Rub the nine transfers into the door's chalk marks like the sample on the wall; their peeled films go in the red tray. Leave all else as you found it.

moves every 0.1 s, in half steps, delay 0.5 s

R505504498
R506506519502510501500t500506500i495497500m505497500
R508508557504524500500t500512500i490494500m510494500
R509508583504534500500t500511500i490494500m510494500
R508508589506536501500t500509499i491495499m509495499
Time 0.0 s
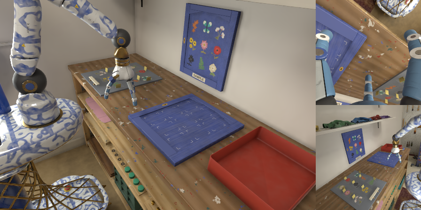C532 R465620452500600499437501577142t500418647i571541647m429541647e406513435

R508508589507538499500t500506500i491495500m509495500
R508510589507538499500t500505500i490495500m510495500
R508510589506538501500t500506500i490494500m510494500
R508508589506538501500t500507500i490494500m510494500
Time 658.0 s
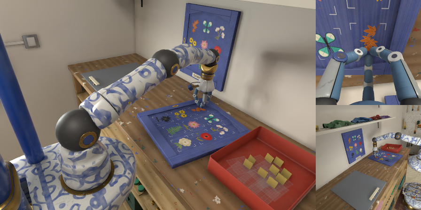C532 R560642474499600500505500600007t500488647i511506647m490506647e507568414

R500516500
R500514500
R500516500m499500500
R500518500
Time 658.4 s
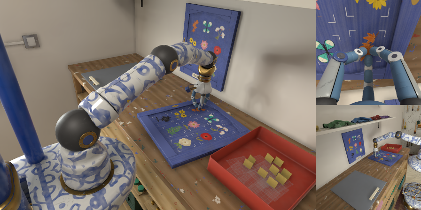C532 R556645473500600500505500600007t500488647i511506647m490506647e505563412

R502518501i499500500m499500500
R504518502
R507516504
R509516505i500501500
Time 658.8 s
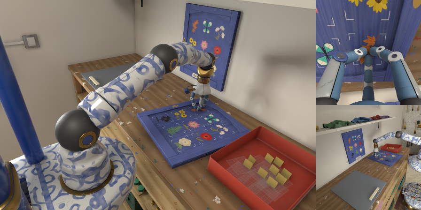C532 R556646472500600501505499600007t500489646i510505647m491506646e505564413

R508514507
R503512506t500497502
R495510504i502502501m498501502
R492510502t500496502m497502502
R487510499500498500500t500496502i502502501
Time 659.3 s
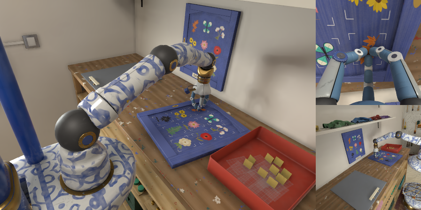C532 R557646473500600500505500600004t500490646i509505646m491505646e506565413

R485510494t500496502i501500501
R486510492t500496502m499503501
R490510492
R496510491t500495502
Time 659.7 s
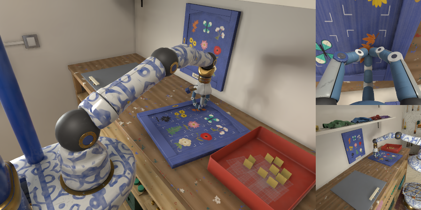C532 R557646474500600500506500600005t500490646i509506646m490504646e506566414

R500510491
R505510491
R507512495m498499501
R509512500m498498501
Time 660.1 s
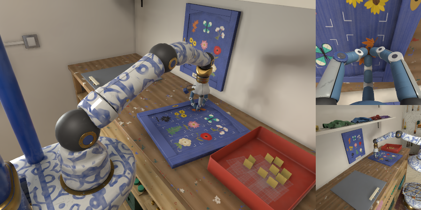C532 R555646473500600500505500600006t500490646i509506646m490506646e504562413

R509510505
Rm498499501
R503506504
R499502502
